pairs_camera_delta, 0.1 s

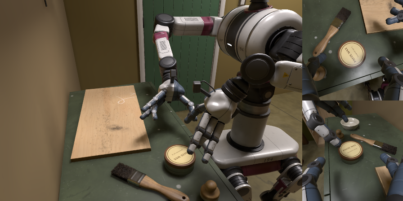R 76 52 686, 3 77 -63, -100 -3 -8, 112, tips 0 -66 145, 23 101 131, 0 63 147, -23 103 129. L 112 88 587, -58 69 42, 6 -48 87, 105, tips 0 62 145, 23 -101 131, 0 -60 146, -23 -101 131. Camera 483, -2 -88 -47

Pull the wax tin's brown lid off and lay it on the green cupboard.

R: position x=+5 y=+41 z=-22 rotation rx=+1.1 ry=+1.0 rz=+0.3 grip=+1 thumb thumb_x=+0 thumb_y=+0 thumb_z=-1 index index_x=+0 index_y=+2 index_z=-2 middle middle_x=+0 middle_y=+0 middle_z=+0 ring ring_x=+0 ring_y=+0 ring_z=+0 | L: position x=-3 y=+9 z=+6 rotation rx=-0.5 ry=-0.3 rz=+0.7 grip=+1 thumb thumb_x=+0 thumb_y=+0 thumb_z=+0 index index_x=+0 index_y=-2 index_z=-2 middle middle_x=+0 middle_y=+0 middle_z=+0 ring ring_x=+0 ring_y=-2 ring_z=-2
